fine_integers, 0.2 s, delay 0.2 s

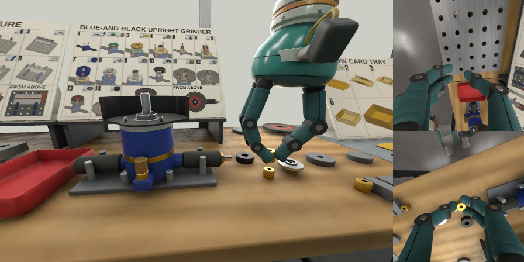R 365 -141 67, 0 4 -100, 29 95 4, 6, tips 0 -10 145, 12 11 146, -12 14 146. L 373 452 195, 0 0 -100, 98 -17 0, 19, tips 0 19 145, 12 -18 146, -12 -18 147. Base. Head -6 16. Camera 190 -10 148, 96 -10 -27, -11 -99 0
36476,-14052,6657,-4681,-31031,-679,587,0,-1039,14504,1152,1078,14616,-1152,1439,14643,37273,45219,19479,24046,20194,47,1916,0,1856,14509,1152,-1771,14650,-1151,-1770,14673,0,0,0,-1072,2760

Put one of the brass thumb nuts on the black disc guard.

37224,-11298,14253,704,-31313,-671,0,0,404,13841,1152,76,14208,-1151,149,14138,37248,45236,19481,24043,20193,50,1934,0,1951,14508,1152,-1852,14649,-1152,-1760,14677,-3,-11,0,-1078,2763
